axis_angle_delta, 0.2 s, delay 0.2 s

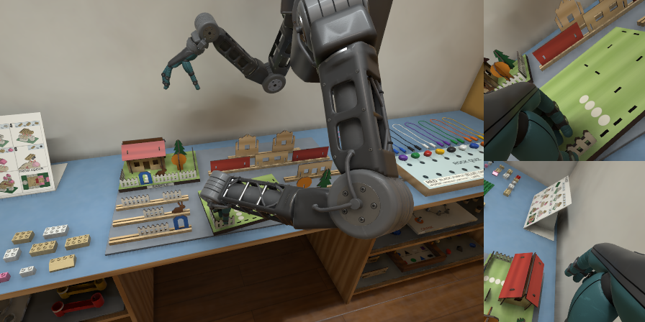R 459 -160 356, 0 0 -100, 100 0 0, 96, tips 15 -12 123, 21 106 124, 4 106 125, -13 107 122. L 257 201 72, -5 2 -100, -29 96 3, 18, tips 16 -31 124, 22 -65 125, 5 -63 124, -10 -40 67. Base. Camera 149 807 705, 7 -82 -57, -100 -9 0

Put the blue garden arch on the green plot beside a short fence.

right position: 0.0 0.0 0.0
left position: 4.5 0.4 4.1; rotation: -0.33 -0.83 0.45 1.1; gripper: 2.0; thumb: 0.0 0.2 0.0; index: 0.2 0.1 0.0; middle: 0.1 0.0 0.0; ring: 0.0 0.0 0.0
base: 0.0 0.0 0.0
